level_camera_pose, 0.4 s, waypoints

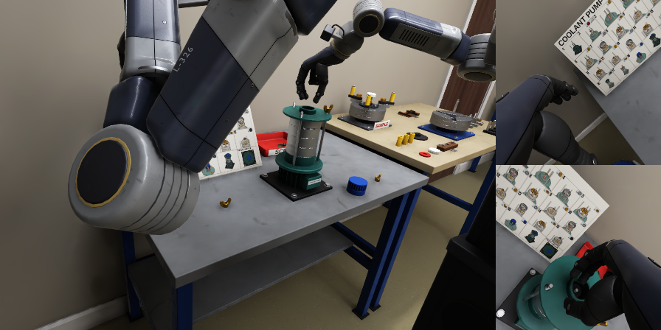R 189 195 867, 1 100 0, -64 0 77, 27, tips 15 26 124, 23 68 125, 6 68 125, -10 40 66, -22 40 58. L -162 156 590, 0 100 0, 41 0 -91, 96, tips 15 12 123, 21 -106 124, 4 -106 125, -13 -107 122, -28 -104 102. Base. Camera 491, 4 43 90, 100 -8 0
R547549467501600500436500577027t500500500i500500500m500500500r500500500l500500500 L459539397500600500541500409096t500500500i500500500m500500500r500500500l500500500 B500500500

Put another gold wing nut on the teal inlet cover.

R515552447501600500432501573028l501499502
